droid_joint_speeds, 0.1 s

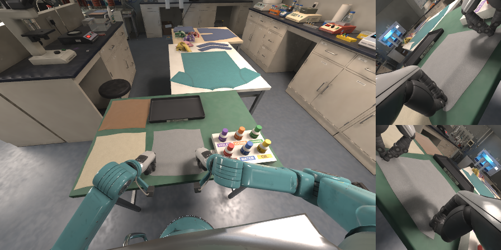R joints 33 36 -67 135 4 -91 63, 357 -96 813, 0 0 -100, 98 19 0, 0, tips 11 43 120, 21 43 123, 5 54 123. L joints 7 21 -33 134 3 -85 22, 371 109 813, 1 0 -100, -95 32 -1, 0, tips 12 -40 122, 21 -44 123, 4 -52 122. Torso joints 284. Base. Head -8 50. Camera 153 -11 1334, 64 -9 -77, -14 -99 0

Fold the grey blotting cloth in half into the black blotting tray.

[0.00, 0.00, 0.00, -0.01, -0.01, 0.01, 0.00, 1.00, 0.000, 0.000, 0.000, 0.000, 0.000, 0.000, 0.000, 0.000, 0.000, 0.00, 0.00, 0.00, 0.00, 0.00, 0.00, 0.00, 1.00, 0.003, -0.018, -0.002, 0.000, 0.000, 0.000, 0.000, 0.000, 0.000, 0.000, 0.000, 0.000, 0.00, 0.00, 0.00]
